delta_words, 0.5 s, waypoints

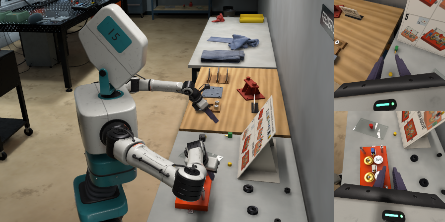R 148 946 1341, 25 83 51, 90 -1 -43, 25. L 231 941 1879, 55 81 20, 34 0 -94, 43. Base. Camera 1059, -1 43 90, 100 3 0

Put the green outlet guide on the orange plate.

R right 109 up 32 near 83 cw 28 L right 83 down 42 near 8 tipaway 1 cw 10 tipright 1
